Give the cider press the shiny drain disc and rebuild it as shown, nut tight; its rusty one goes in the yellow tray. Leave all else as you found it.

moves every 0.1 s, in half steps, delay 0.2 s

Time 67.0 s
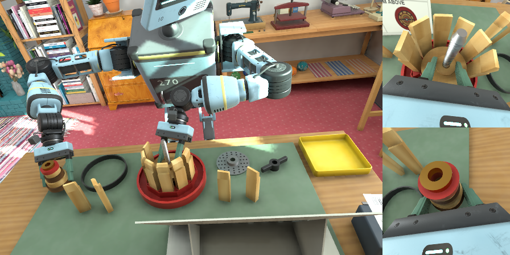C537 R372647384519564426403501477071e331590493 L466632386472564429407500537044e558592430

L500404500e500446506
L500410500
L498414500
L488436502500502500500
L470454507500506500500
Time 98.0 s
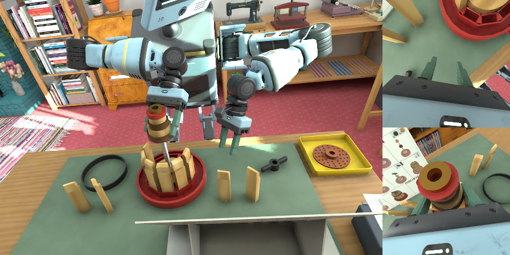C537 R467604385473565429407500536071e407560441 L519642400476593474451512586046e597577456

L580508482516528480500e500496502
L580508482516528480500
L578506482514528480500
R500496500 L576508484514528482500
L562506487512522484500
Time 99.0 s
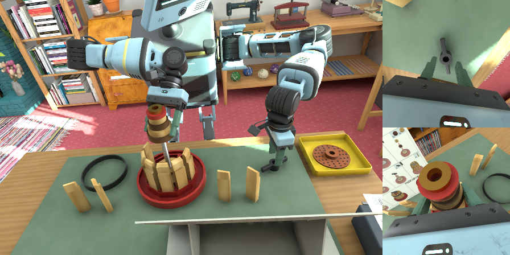C537 R466604385473565429407500536071e406560441 L552645392501600501494499600046e596578455

R500524500498500498500
R500528500
R500522500
R502522502
R502526502
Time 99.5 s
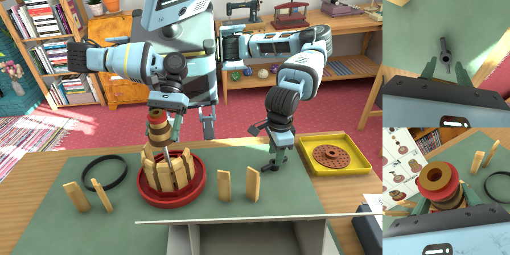C537 R466609385473565429407501536071e406563440 L552645392501600500494500600046e596578454

R500534502
R500542500
R500546500e504518494
R500546502e504518494
R500548502e502526492
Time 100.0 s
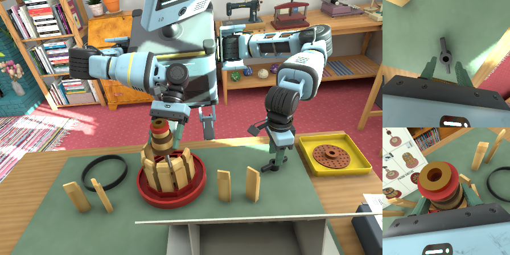C537 R467619385474565429407501536071e407568438 L552645392501600500494500600046e596578454

R500548500e508526492
R500548502e506522494
R500542502
R500536502
R502522500 L500500500
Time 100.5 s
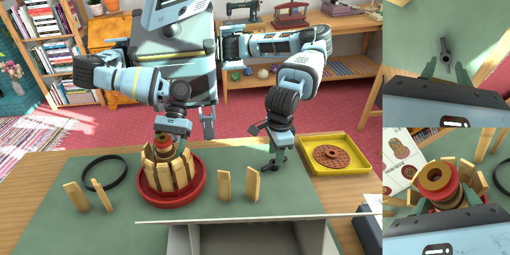C537 R466632385473565429407501536071e408575436 L552645392501600500493500600046e596578454

R500518502 L500512500
R500516500500500500519 L500524500
R500508500 L500530500
L498530498
L498530498500502500500e496506494
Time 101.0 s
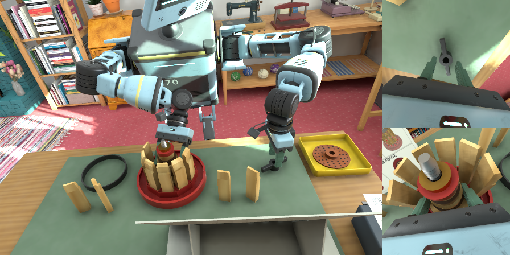C537 R467639385474565429407501536081e409578435 L552649392501600500493500600046e596579454

R500498502 L500526500500502500460e498506496
R504486516 L500514500500500500460e500502500
R511470532 L500504500500500500460
R517460544 L498500500500500500469
R517456548
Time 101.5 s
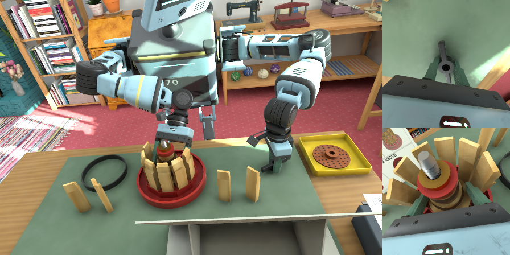C537 R467637387474565429407501536090e409576436 L552655392501600501494499600031e595581453

R515450538
R509444526502500500500e502460512 L498496500
R496430506506496500500 L492478500
R482418488510490502460 L480456498
R465424475516484502460 L456440497
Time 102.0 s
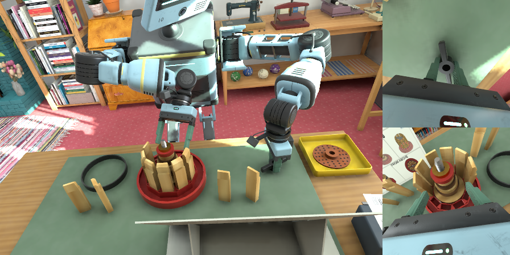C537 R471623397474566429406501535090e409567439 L552655392501600501494499600031e595580453

R453440467522478502460 L434432495500498500500
R447462463526474503460 L422432492
R447482463526472503500 L416438494500498500500e449460469
R449496463526474503500 L414442494500496500500
R449502463526474503500 L414442494
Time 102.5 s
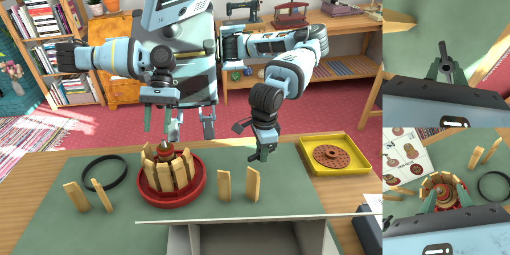C537 R460606389485578439402494516034e391563442 L536638391501600500493500600031e586572447

R449510463526472503500 L414444492
R447514465526472503500 L412442492500498502500
R447520465526474503500 L412442494e431468477
R447522465524474503500 L414444494500498500500e428464484
R447524465524472503500 L412446494498498500500e424472482
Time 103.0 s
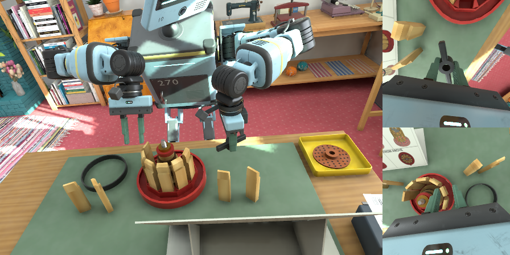C537 R445608379496591458401491489030e382568443 L512622390501600501491499600031e568563440

R445524465526472505500 L410450494498498500500e420480482
R445526465526474505500 L408454492500498500500e414484486
R445526465526474503500 L406460492500496500500e408488488
R447522467524474503500 L404470494e408494492
R449520469522476504500 L408480494500498500500e406502494
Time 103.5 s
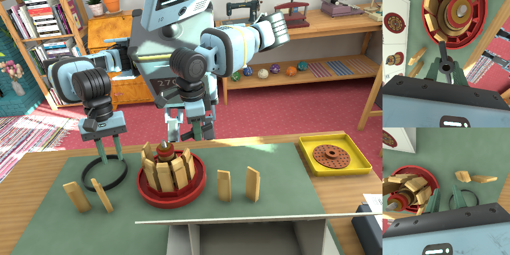C537 R430615370501598482407494463030e385575440 L487609389501600501488499599031e545558436

R457520475520480504500 L424490494500498500500e420506500
R470514481514484504500 L444496495
R484506490 L472500499
R494500496502498502500 L492498500
hold
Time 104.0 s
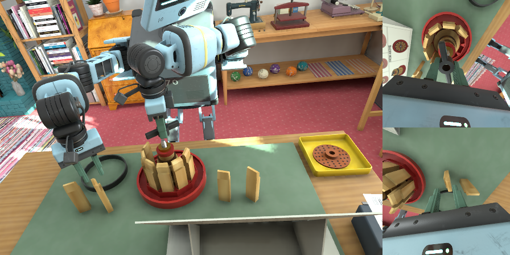C537 R419620363501600500416500445030e398578436 L466605388501600501487499599031e526559435

hold
L502512500
L502524500
L502526500
L500520500
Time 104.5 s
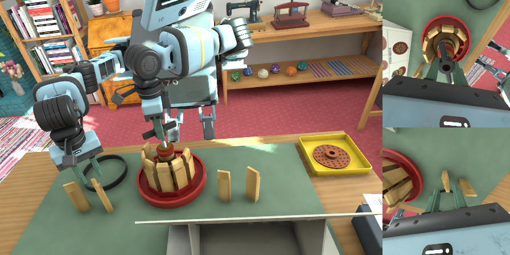C537 R418620363500600500416500445030e399578436 L466607388501600501487499599031e527560435

L500518500
L500516500500506500500
L500510500502538500500
L498504502502574500500
L498502502502590500500
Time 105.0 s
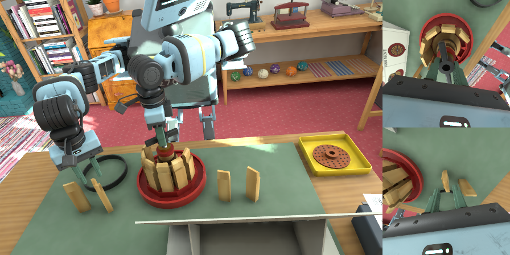C537 R418620363500600500416500445030e399578436 L466613387501600501492499600031e528562434

R500500500 L498502502502592500500
L498502502502592500500e498508496
L498502502502586500500
L498498502502554500500
L498494502
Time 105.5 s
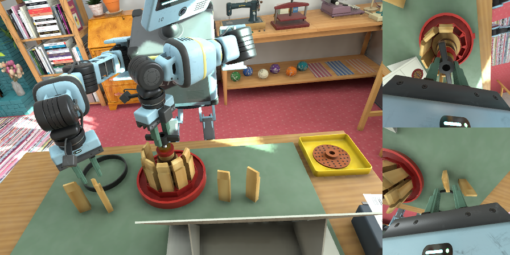C537 R419620363500600500416500445030e399578436 L466613387501600500568499573031e528565433

L498494502502504500500
hold
hold
L498496502
L498500502502500500540
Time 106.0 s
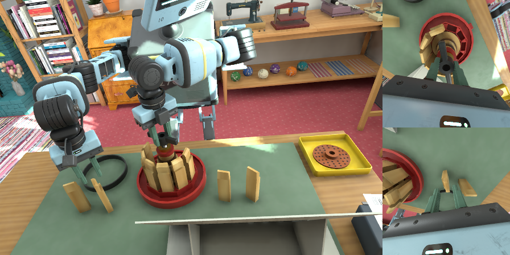C537 R419620363500600500416500445030e399578436 L466613387501600500579499561031e529565432

L498500502502500500540
L498500502502500500540
L500500500502498500540
L502500500500498500540
L502500500500500500533
hold
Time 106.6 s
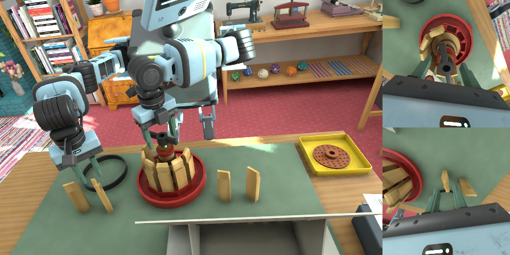C537 R418620363500600500416500445030e399578436 L466613388501600501579499561084e528565432

hold
L500500504
L506496522500496500500
L513490544498492500500
L507492556498490500500
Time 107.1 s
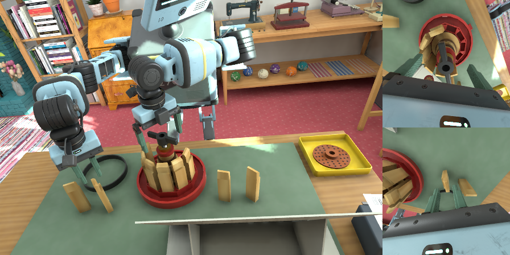C537 R418620363500600500416500445030e399578436 L466613388501600501579499562110e530564432

L501496558500490500500
L513500560502490500500e540480511
L535500559502490500500e558478515
L557500541500492500500
L568500515500492500500
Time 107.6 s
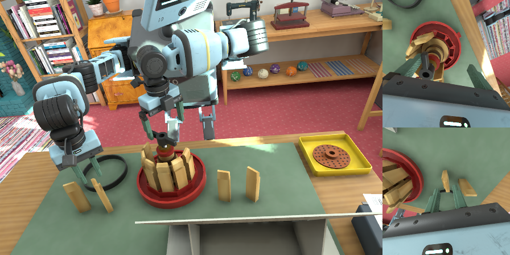C537 R418620362500600500416500445030e399578436 L470611403501600500573500569110e543559435

L564502481502490500500
L549502453502490500500
L521502436500490500500
L493502432500490500500
L461502443500490500500
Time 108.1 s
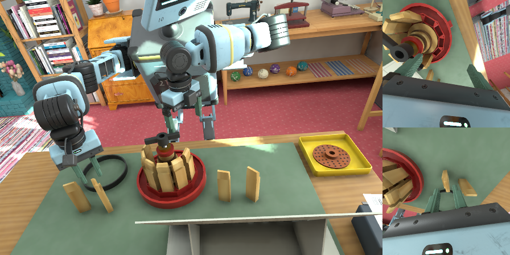C537 R419620363500600500416500445030e399578436 L485612400500600500566499575110e553561436

L437502461500490498500e418504488
L424502492498490498500e424496496
L424502522498490500500e444494501
L443500551500492502500
L467500569500492500500
